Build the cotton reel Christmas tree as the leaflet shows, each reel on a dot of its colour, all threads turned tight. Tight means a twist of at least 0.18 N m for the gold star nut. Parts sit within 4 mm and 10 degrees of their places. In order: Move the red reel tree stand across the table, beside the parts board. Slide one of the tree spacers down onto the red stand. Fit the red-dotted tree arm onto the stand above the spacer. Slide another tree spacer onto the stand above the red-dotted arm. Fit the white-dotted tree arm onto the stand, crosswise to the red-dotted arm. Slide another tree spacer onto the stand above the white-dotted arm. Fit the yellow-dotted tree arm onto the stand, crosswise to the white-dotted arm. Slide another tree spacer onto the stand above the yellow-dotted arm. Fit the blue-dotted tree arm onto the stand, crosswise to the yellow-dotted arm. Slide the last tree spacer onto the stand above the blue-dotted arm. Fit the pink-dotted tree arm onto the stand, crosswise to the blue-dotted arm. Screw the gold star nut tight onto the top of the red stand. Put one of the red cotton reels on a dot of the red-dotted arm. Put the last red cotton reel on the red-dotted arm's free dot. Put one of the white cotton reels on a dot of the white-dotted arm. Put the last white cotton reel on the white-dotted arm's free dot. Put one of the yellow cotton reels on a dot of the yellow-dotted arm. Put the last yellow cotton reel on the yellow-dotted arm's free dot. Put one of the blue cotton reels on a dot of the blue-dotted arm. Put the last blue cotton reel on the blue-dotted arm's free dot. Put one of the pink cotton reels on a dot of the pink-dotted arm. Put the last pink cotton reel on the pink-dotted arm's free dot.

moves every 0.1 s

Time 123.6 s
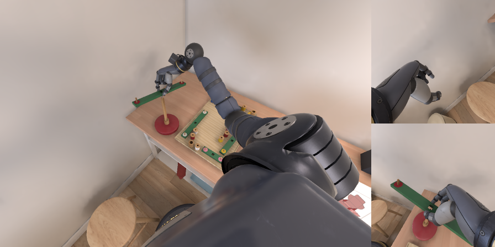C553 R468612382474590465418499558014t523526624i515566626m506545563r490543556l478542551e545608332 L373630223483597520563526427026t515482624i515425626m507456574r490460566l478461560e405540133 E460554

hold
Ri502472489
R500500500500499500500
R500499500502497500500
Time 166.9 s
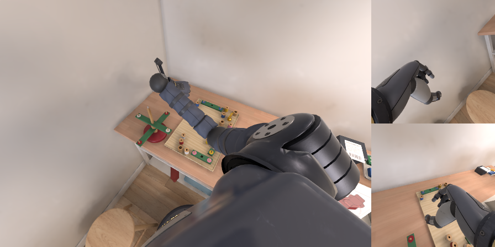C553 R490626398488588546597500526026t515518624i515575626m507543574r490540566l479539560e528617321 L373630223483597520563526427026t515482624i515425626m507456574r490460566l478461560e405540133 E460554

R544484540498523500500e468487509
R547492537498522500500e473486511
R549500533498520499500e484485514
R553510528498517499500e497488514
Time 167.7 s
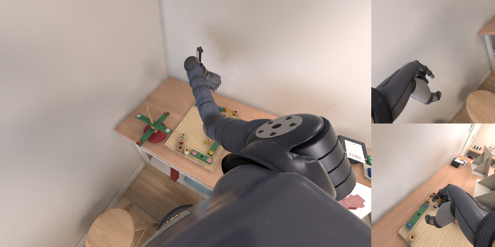C553 R536635420509590542597501477026t515518624i515575626m507543574r490540566l479539560e524610329 L373630223483597520563526427026t515482624i515425626m507456574r490460566l478461560e405540133 E460554

R549537499500504500500
R547539496500503499500
R546541494500503499500
R545542493500502500500
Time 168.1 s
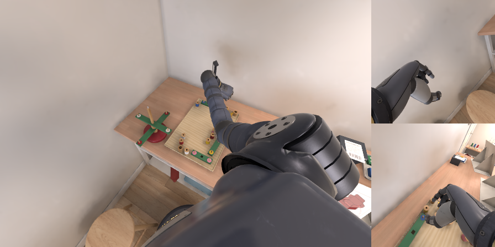C553 R557654418512590541596500472026t515518624i515575626m507543574r490540566l479539560e535614326 L373630223483597520563526427026t515482624i515425626m507456574r490460566l478461560e405540133 E460554

R544543491
R542542490
R538540490
R527533493
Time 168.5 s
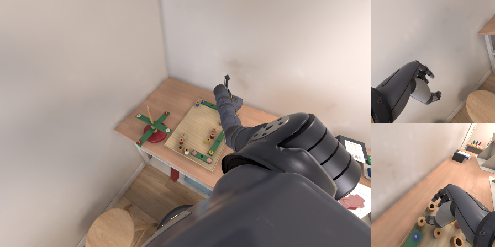C553 R573670415511591541596500472026t515518624i515575626m507543574r490540566l479539560e544616322 L373630223483597520563526427026t515482624i515425626m507456574r490460566l478461560e405540133 E460554

R515524496
R505513498
hold
hold
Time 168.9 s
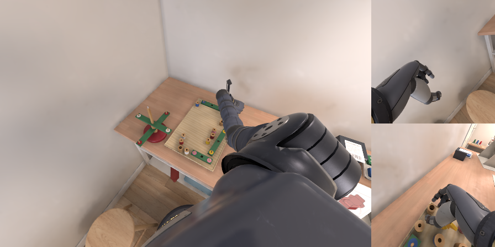C553 R577677414512590541596500472026t515518624i515575626m507543574r490540566l479539560e546616322 L373630223483597520563526427026t515482624i515425626m507456574r490460566l478461560e405540133 E460554

hold
hold
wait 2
R503505498t500503500i500496499
R507511497t501507499i501492498m500500498r500500498l500501498
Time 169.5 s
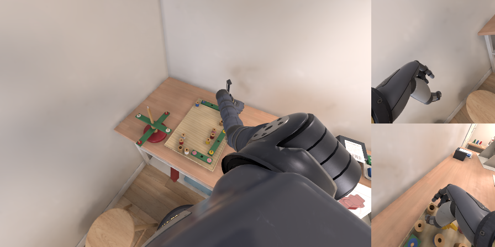C553 R578678414512590541596500472025t515519624i515574625m507543574r490540566l479539560e546616322 L373630223483597520563526427026t515482624i515425626m507456574r490460566l478461560e405540133 E460554

R508516496t500502500i500497500m499500500r499500500l500501500
R507518497499500500500t500499501i500502501r500500501
R504515498t499497501l500500501
R501510500m500500501
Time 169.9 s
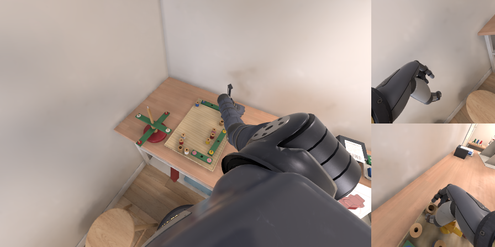C553 R580685412512591540596500472023t515520625i515573626m506543574r490540566l479540560e547615324 L373630223483597520563526427026t515482624i515425626m507456574r490460566l478461560e405540133 E460554

R499506500
hold
hold
Rt500506500i499495500
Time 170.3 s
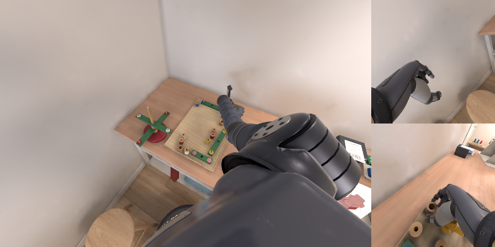C553 R580686413512591540596500472023t515520625i515573626m506543574r490540566l479539560e546614325 L373630223483597520563526427026t515482624i515425626m507456574r490460566l478461560e405540133 E460554

Rt500507500i499494500
Ri500494500
Rt500506500i500493500
Rt500505500i500493500
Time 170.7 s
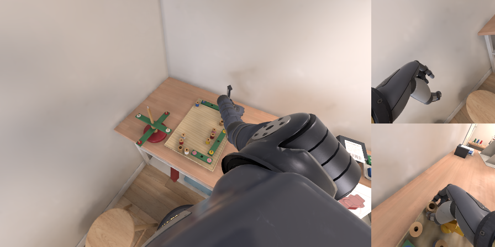C553 R580686412512591540596500472014t515527625i515568626m506543574r490540566l479539560e546614325 L373630223483597520563526427026t515482624i515425626m507456574r490460566l478461560e405540133 E460554

Rt500502499i500497499
Rt501507498i502492498m500500499r500500499l500500499
Rt501513496i502488496m500500497r500500497l500500497
Rt501516496i502485496l501500497
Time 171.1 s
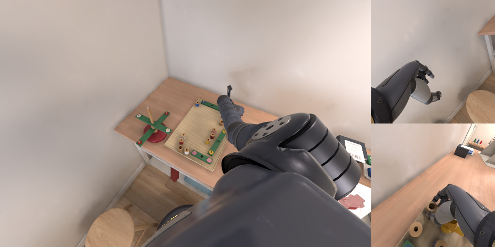C553 R580686412512591540596500472012t515528624i515566626m506543572r490540564l479540558e546614325 L373630223483597520563526427026t515482624i515425626m507456574r490460566l478461560e405540133 E460554

Rm500500497r500500497
R500498500m500500497r500500497l501501498
R500492500m500500497l500500498
R498485501t502515496m500500497r500500497l500500498
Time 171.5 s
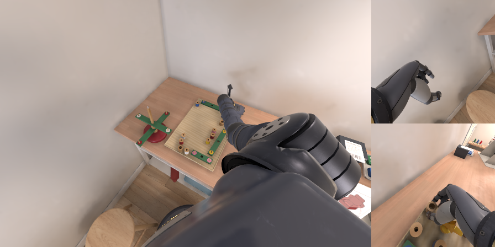C553 R580684412512591540596500472011t515528624i515565626m506543569r491540561l479540555e547615324 L373630223483597520563526427026t515482624i515425626m507456574r490460566l478461560e405540133 E460554

R491476504500496500500m500500497r500500497l500500498
R483469507500492500500
R473462510500489500500m500500497r499501497l500501498e501507489
R466458511500486500500e500505491
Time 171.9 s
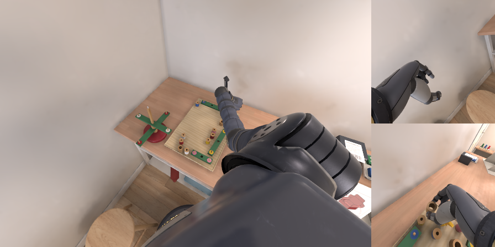C553 R573671415507591541598500483011t515528624i515565626m506544566r491540559l479540553e547618320 L373630223483597520563526427026t515482624i515425626m507456574r490460566l478461560e405540133 E460554

R461458510500483500500
R459460508500482500500m500501498r500501499l500501498
R456462505500481500500
R454464502500479500500
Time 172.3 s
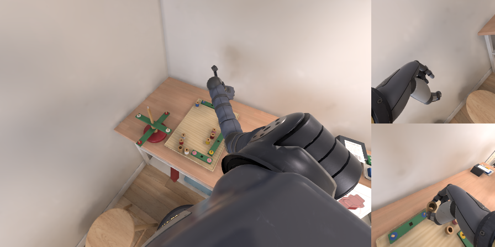C553 R551651419494591541599500514012t515528624i515565626m506544563r490541557l478542551e545620317 L373630223483597520563526427026t515482624i515425626m507456574r490460566l478461560e405540133 E460554

R452467497501478500500t501515496m500501499r500502499
R451471493501478500500e500504493
R449475489500478500500e501503494
R448478487500477501500e499503495
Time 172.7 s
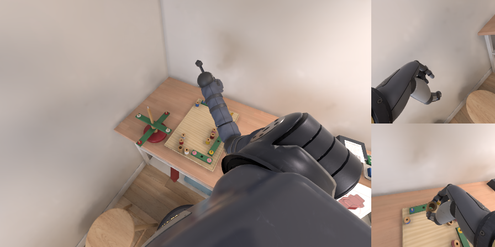C553 R528639415481591538589499546012t515528624i515565626m506545563r490543556l478542551e545622314 L373630223483597520563526427026t515482624i515425626m507456574r490460566l478461560e405540133 E460554

R448481484500476501500e498503494
R448483482500476500500e498503495
R448485481500476500500e497502497
R448488480500476501500e497502498
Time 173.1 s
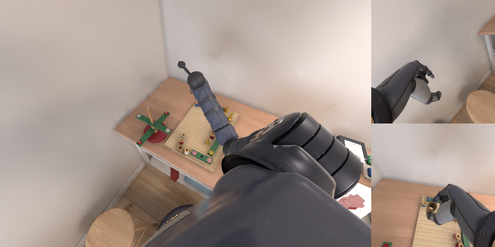C553 R505631406469591528566499575012t515528624i515565626m506545563r490543556l478542551e543623312 L373630223483597520563526427026t515482624i515425626m507456574r490460566l478461560e405540133 E460554

R452489480500477501500e497501499
R457491481499478500500e498500501
R463493483499478500500
R467494484500477501500
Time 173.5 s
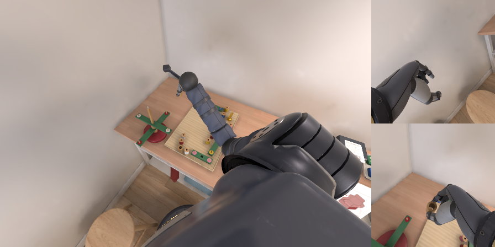C553 R488628398462591517540500591012t515528624i515565626m506545563r490543556l478542551e542623312 L373630223483597520563526427026t515482624i515425626m507456574r490460566l478461560e405540133 E460554

R464493482500475501500
R458493479500473500500
R455492477500472501500
R454492476500472501500
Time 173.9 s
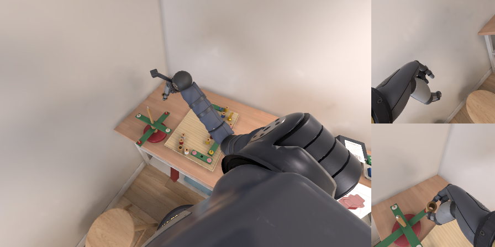C553 R467624386458591498496500600012t515528624i515565626m506545563r490543556l478542551e541622314 L373630223483597520563526427026t515482624i515425626m507456574r490460566l478461560e405540133 E460554

R454494477500473500500
R457495479500475500500
R467498484499481501500
R478501489499488501500
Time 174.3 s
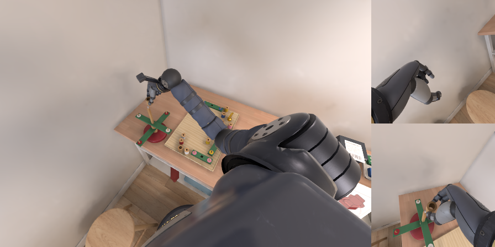C553 R451623377461591484463500593012t515528624i515565626m506545563r490543556l478542551e536619319 L373630223483597520563526427026t515482624i515425626m507456574r490460566l478461560e406540133 E460554

R489501494500494500500
hold
R501500500500500501500
hold
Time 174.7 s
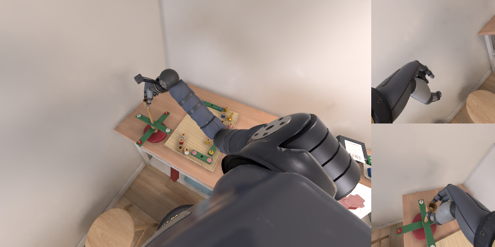C553 R449623376461591483460500592012t515528624i515565626m506545563r490543556l478542551e535619320 L373630223483597520563526427026t515482624i515425626m507456574r490460566l478461560e405540133 E460554

hold
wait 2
R499505500500500499500
R498510499
R499513499
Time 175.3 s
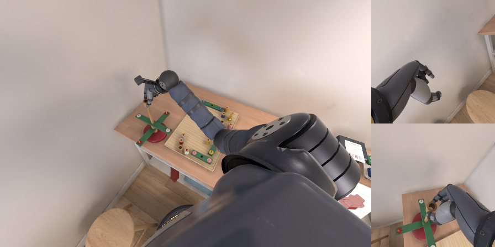C553 R448625376462591483460500592012t515528624i515565626m506545563r490543556l478542551e535619319 L373630223483597520563526427026t515482624i515425626m507456574r490460566l478461560e405540133 E460554

R500513499
R500512500
R500512500
R500513500
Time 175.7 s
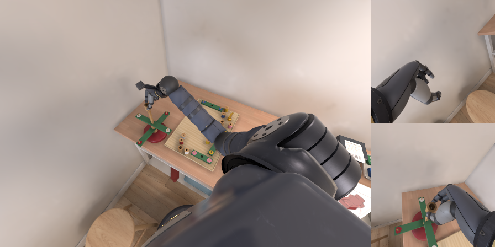C553 R448630376462591483460500592012t515528624i515565626m506545563r490543556l478542551e536620317 L373630223483597520563526427026t515482624i515425626m507456574r490460566l478461560e405540133 E460554

R500515500
R500524500
R500534500
R501540500
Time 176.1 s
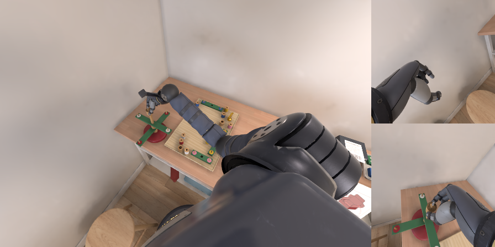C553 R448642376462591483460500592012t515528624i515565626m506545563r490543556l478542551e537622313 L373630223483597520563526427026t515482624i515425626m507456574r490460566l478461560e405540133 E460554

R501541500
R500536500
R500529500
R500521500
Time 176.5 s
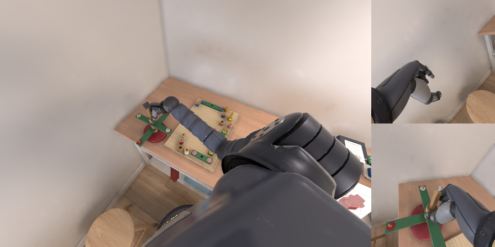C553 R448658376462591483460500592012t515528624i515565626m506545563r490543556l478542551e538624309 L373630223483597520563526427026t515482624i515425626m507456574r490460566l478461560e405540133 E460554

R500513500
R500506500
hold
hold
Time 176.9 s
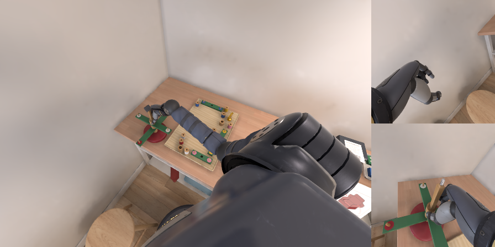C553 R448661376461591484460499592012t515528624i515565626m506545563r490543556l478542551e537625309 L373630223483597520563526427026t515482624i515425626m507456574r490460566l478461560e405540134 E460554

hold
R500501501500500500500
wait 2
R500501500
Rt500509498i501491498
R501502499t500502500i500498500
R501502499499500499500t500499500i500501500
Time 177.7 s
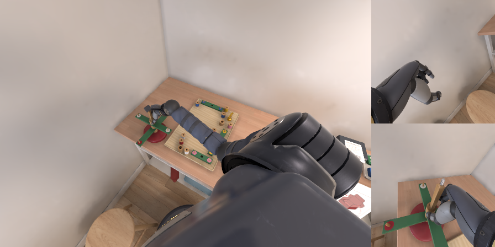C553 R448661376461591484460499592013t515527625i515566626m506545563r490543556l478542551e538625309 L373630223483597520563526427026t515482624i515425626m507456574r490460566l478461560e405540133 E460554

Rt500497500i500502500
Rt500496500i500503500
Rt500494500i500506500m500500502r500499501l500499501
R500500500t500493500i500508500m500499505r500499502l501497503
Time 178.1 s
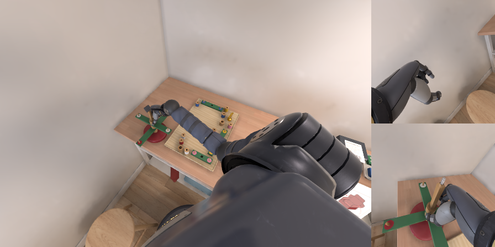C553 R448661375462591483460500592021t515522625i515571626m506545564r490542556l478541551e538625309 L373630223483597520563526427026t515482624i515425626m507456574r490460566l478461560e405540133 E460554

Rm500499506r500498506l500499504
Rm500500506r500499504l500499503
Rm500500506r500497504l500500506
Rm500499505r500498503
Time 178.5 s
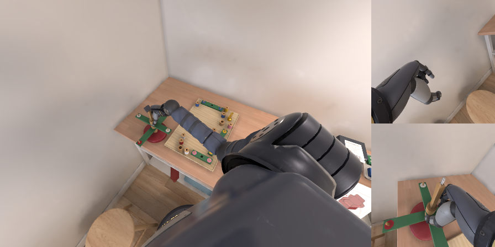C553 R448661375462591483460500592027t515518625i515576626m506544571r490540562l478539557e538625309 L373630223483597520563526427026t515482624i515425626m507456574r490460566l478461560e405540133 E460554

Rr500499503
R500497500
R500491500m500500501r500501502
R501486500500501500500
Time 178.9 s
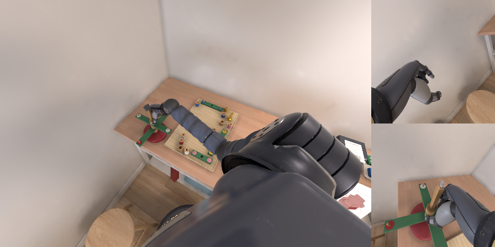C553 R448659375462591483460500592027t515518625i515576626m506543574r490540565l478540559e538624309 L373630223483597520563526427026t515482624i515425626m507456574r490460566l478461560e405540133 E460554

R503484499500502500500
R509485498500506500500r500500501
R520486495501513499500
R530487492500519499500
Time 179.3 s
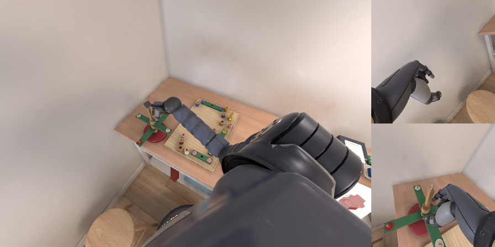C553 R455652374461591490474500596027t515518625i515576626m506543574r490540566l478540559e540626305 L373630223483597520563526427026t515482624i515425626m507456574r490460566l478461560e406540133 E460554

R538487490500524499500
R542488489500527498500e511508470
R542489489500528498500e514505478
R542490490500528498500e514503483
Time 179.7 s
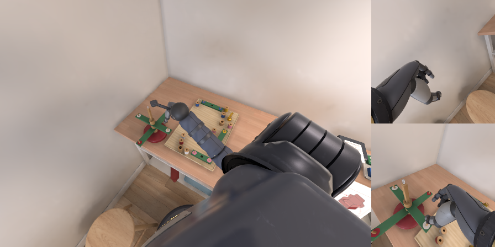C553 R473647371461592506514500599027t515518625i515576626m506543574r490540566l478540559e545629294 L373630223483597520563526427026t515482624i515425626m507456574r490460566l478461560e405540134 E460554

R542492490500527498500e513501486
R541493490499527498500e508501485
R541495490499528498500e508500491
R540496490499528498500e506500492
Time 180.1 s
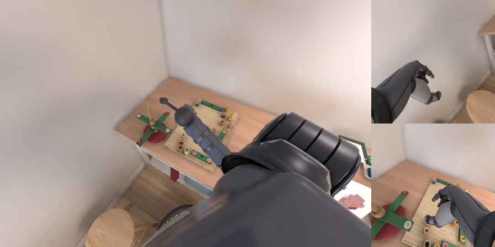C553 R491644367469593520553500585027t515518625i515576626m506543574r490540566l478540559e550630288 L373630223483597520563526427026t515482624i515425626m507456574r490460566l478461560e405540133 E460554

R540498490499528498500e500502489
R539501490498528498500e504500495
R538503490498528498500e505500497
R539506491499528499500e499501492
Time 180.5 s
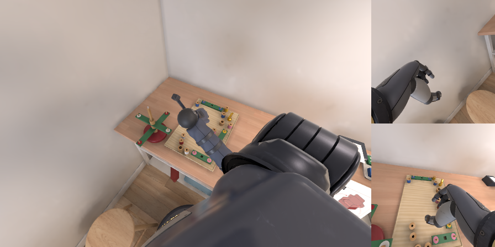C553 R509644363481594529583500555027t515518625i515576626m506543574r490540566l478540559e552630284 L373630223483597520563526427026t515482624i515425626m507456574r490460566l478461560e405540133 E460554

R538511491499528499500
R537514492498527499500
R535518492498527499500
R534524492498528499500e491502491
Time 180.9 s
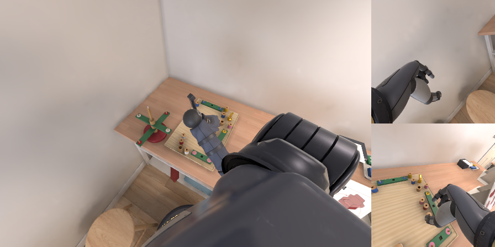C553 R526651360495594532599500516027t515518625i515576626m506543574r490540566l478540559e549631279 L373630223483597520563526427026t515482624i515425626m507456574r490460566l478461560e405540133 E460554

R534529492498528499500e490501492
R532532493499527499500e481502491
R527534494499527500500
R521534496498527500500
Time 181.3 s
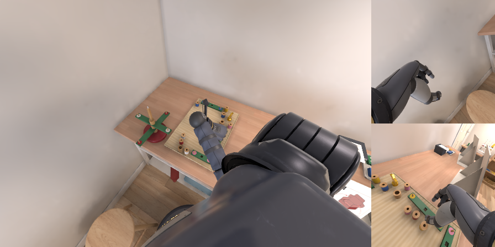C553 R540665357508595530597500474027t515518625i515576626m506543574r490540566l478540559e541632275 L373630223483597520563526427026t515482624i515425626m507456574r490460566l478461560e405540133 E460554

R515532498498526500500
R509529499499523500500
R505523499500517500500
R503516499500510500500
